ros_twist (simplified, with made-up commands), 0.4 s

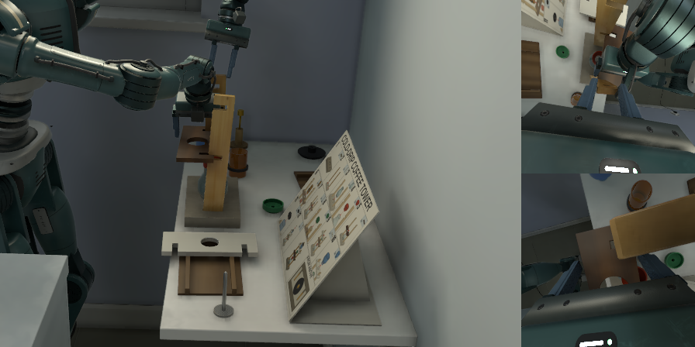R 400 208 185, -4 36 -93, 99 13 1, 100. L 446 235 347, -11 -38 -92, -98 -11 16, 38. Base. Camera 709 -1516 890, -7 90 -42, 99 11 6

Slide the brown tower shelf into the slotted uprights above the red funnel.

right_twist: {linear: {x: -0.001, y: -0.001, z: 0.024}, angular: {x: -0.02, y: 0.01, z: 0.00}}
right_gripper: {position: 0.090}
left_twist: {linear: {x: 0.000, y: 0.000, z: 0.000}, angular: {x: 0.00, y: 0.00, z: 0.00}}
left_gripper: {position: 0.037}
cmd_vel: {linear: {x: 0.000, y: 0.000}, angular: {z: 0.000}}
